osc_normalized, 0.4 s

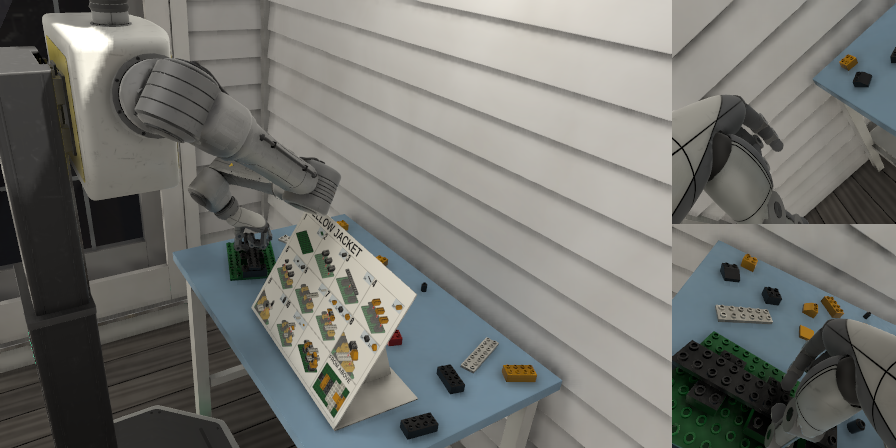R 379 150 785, 4 10 -99, 95 -32 1, 7, tips 17 34 122, 18 68 123, 7 47 80, -11 43 71. L 474 469 903, 0 0 -100, -99 17 0, 51, tips 11 -5 134, 16 -97 135, 7 -47 80, -11 -43 72. Base. Camera -170 -1097 1572, 49 74 -46, 85 -52 6

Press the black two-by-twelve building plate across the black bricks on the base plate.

[-0.003, 0.000, -0.018, 0.000, 0.000, 0.000, 1.00, 0.011, 0.030, 0.000, 0.009, -0.027, 0.001, 0.000, 0.000, 0.000, 0.000, 0.000, 0.000, 0.000, 0.000, 0.000, 0.000, 0.000, 0.000, 0.03, 0.000, 0.000, 0.000, 0.000, 0.000, 0.000, 0.000, 0.000, 0.000, 0.000, 0.000, 0.000, 0.000, 0.000, 0.000]
